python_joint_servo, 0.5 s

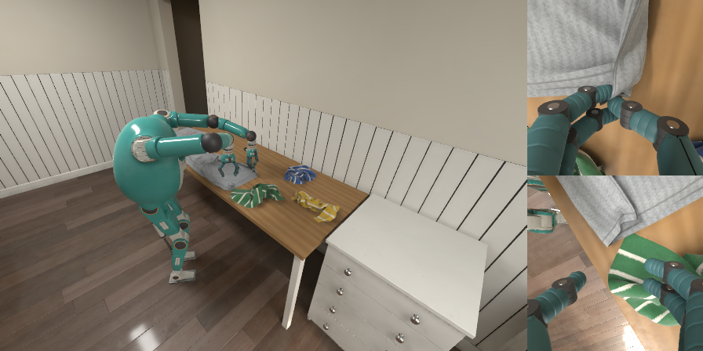R joints 104 48 -95 108 98 -71 69, 412 -85 939, 1 -1 -100, 99 15 1, 59, tips 0 -39 146, 12 38 147, -12 37 147. L joints 90 27 -80 53 -93 77 74, 603 84 884, 9 0 -100, 86 50 8, 0, tips 0 1 142, 12 -8 146, -12 -1 144. Torso joints 485. Base. Camera 314 -1281 1666, 22 82 -52, 97 -23 5
right.servo_j([1.812, 0.846, -1.657, 1.877, 1.713, -1.232, 1.206])
right.gripper.move(0.059)
right.move_thumb(0.000, -0.039, 0.146)
right.move_index(0.012, 0.038, 0.147)
right.move_middle(-0.012, 0.037, 0.147)
left.servo_j([1.562, 0.479, -1.390, 0.923, -1.615, 1.344, 1.292])
left.gripper.move(0.000)
left.move_thumb(0.000, 0.001, 0.142)
left.move_index(0.012, -0.008, 0.146)
left.move_middle(-0.012, -0.001, 0.144)
torso.move(0.485)
base.move(0.000, 0.000, 0.000)

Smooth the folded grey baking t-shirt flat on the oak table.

right.servo_j([1.821, 0.959, -1.638, 2.044, 1.707, -1.244, 1.106])
right.gripper.move(0.060)
right.move_middle(-0.012, 0.038, 0.147)
left.servo_j([1.536, 0.480, -1.394, 1.050, -1.605, 1.365, 1.726])
left.move_thumb(0.000, -0.016, 0.132)
left.move_index(0.012, 0.010, 0.137)
left.move_middle(-0.012, 0.012, 0.136)
